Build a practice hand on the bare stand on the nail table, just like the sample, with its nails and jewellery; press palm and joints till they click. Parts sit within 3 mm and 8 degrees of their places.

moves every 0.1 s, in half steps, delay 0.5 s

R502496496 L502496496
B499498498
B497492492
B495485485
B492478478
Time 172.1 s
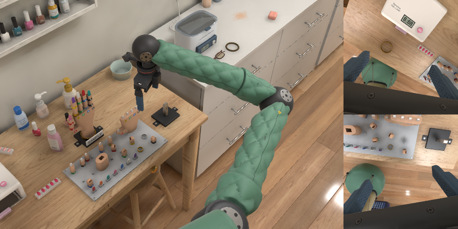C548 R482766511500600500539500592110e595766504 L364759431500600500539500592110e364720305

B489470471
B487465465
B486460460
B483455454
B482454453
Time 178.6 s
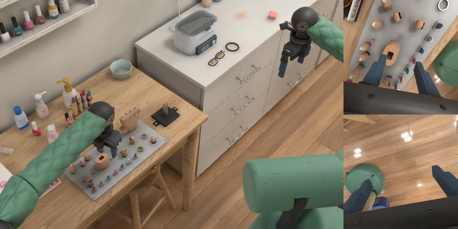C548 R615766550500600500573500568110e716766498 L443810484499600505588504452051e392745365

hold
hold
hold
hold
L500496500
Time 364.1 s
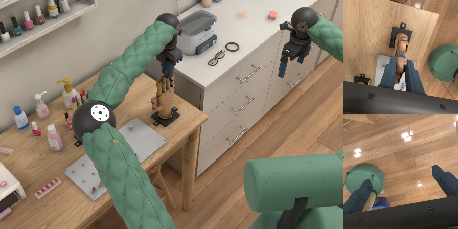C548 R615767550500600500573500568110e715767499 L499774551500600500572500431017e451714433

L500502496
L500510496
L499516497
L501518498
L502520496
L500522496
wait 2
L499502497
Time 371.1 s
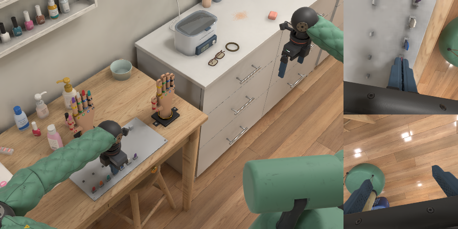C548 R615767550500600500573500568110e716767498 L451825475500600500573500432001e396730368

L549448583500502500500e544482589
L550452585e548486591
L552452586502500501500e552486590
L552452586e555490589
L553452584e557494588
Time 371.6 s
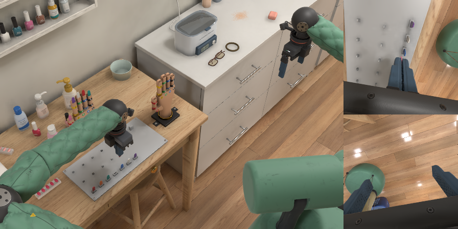C548 R615767550500600500573500568110e716767498 L457808486500600500573500432001e401723374

L552452586e562496588
L551450588502502501500e566496588
L550454585e568500584
L548458580e568504580
L541468566e562506568
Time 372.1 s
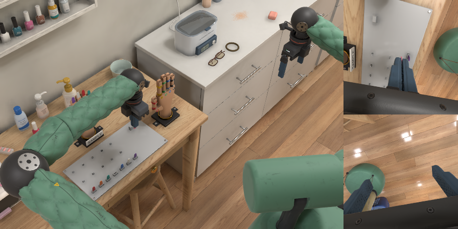C548 R615767550500600500573500568110e715767498 L472795511499600500573501431001e416717399

L527488547
L515506522
L506510507502500501500
hold
hold
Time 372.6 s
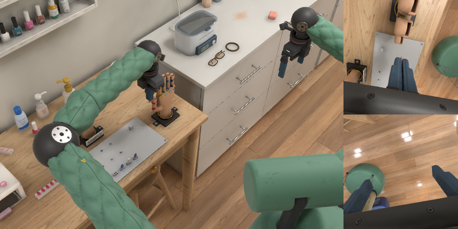C548 R615767550500600500573500568110e715767498 L484785532499600500572501431001e429715415

hold
hold
hold
L499500497
L500506496
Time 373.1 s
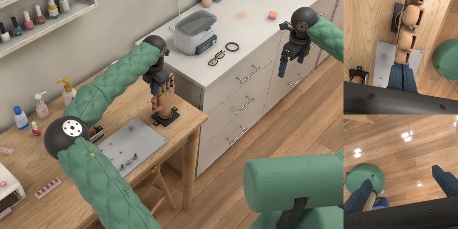C548 R615767550500600500573500568110e715767498 L487786537499600501572502431001e435716421

L500508496
L500508496
L501508498
L501508498
L502508496
L500508496
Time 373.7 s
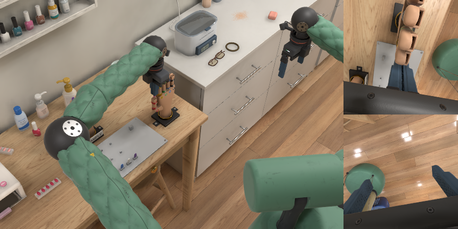C548 R615767550500600500573500568110e715767498 L487787537499600501572502431001e434716421

L500508496
hold
hold
hold
L499500497
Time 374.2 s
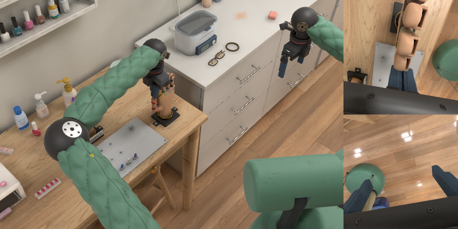C548 R615767550500600500573500568110e715767498 L487790537499600501572502431001e434718422

hold
hold
L499496497
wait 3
L502498496500500500517
hold
hold
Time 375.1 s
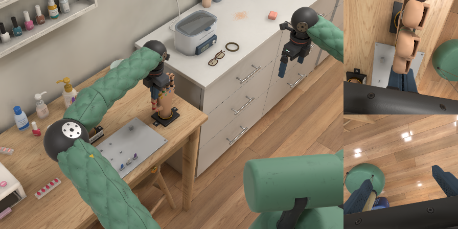C548 R615767550500600500573500568110e715767498 L487791537499600501572502431001e434719422

hold
L499488497
L499472497
L497448492502498501506
L494426480e505472489
L486434461e491472476
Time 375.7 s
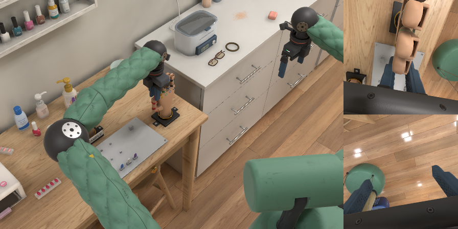C548 R615767550500600500573500568110e715767498 L487791537499600501572501431018e434719422

L476492439e467500466
L466546424499500497500e450520459
L465576421e450532460
L469578425e453534462
L471580426e456538466
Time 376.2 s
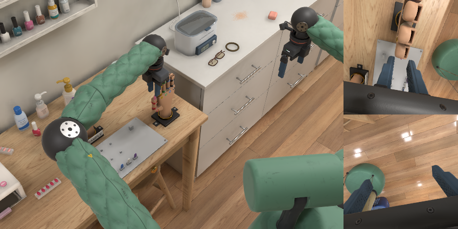C548 R615767550500600500573500568110e715767498 L486780534498600502573502431024e432712417

L471578426498500499500e457540464
L471578426e459542465
L469578425e461540463
L472568435e468536469
L477558444e474532474
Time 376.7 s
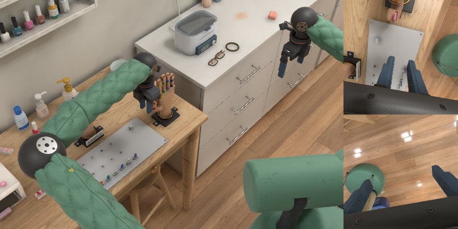C548 R615767550500600500573500568110e715767498 L478792517499600501573501431024e420716406

L485542459e483526484
L492524474498500499500e493518497
hold
hold
hold
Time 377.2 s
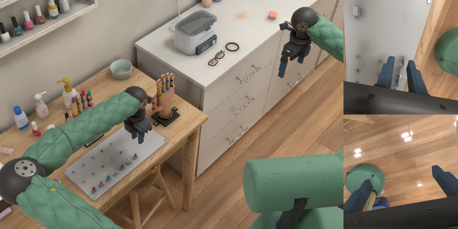C548 R615766550500600500573500568110e716767498 L471813499500600501573501431024e409724393

L499512497500500500491
L499526497
L499530497
L499522497
L499512497
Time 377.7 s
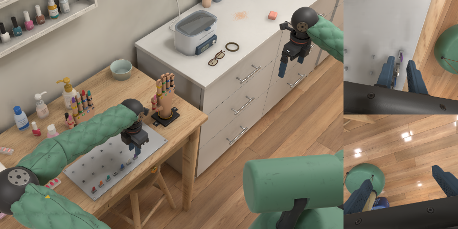C548 R615767550500600500573500568110e716767498 L469820494500600500573500431024e406727390

hold
hold
L501498498500500500485
L501498498
hold
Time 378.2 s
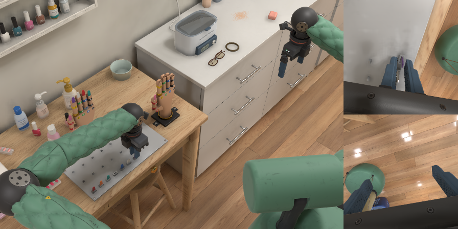C548 R615767550500600500573500568110e715767498 L468826494500600500573500431015e406731391

hold
L502478496
L501454498e503480497
L500424500e509462495
L504402506e512456497
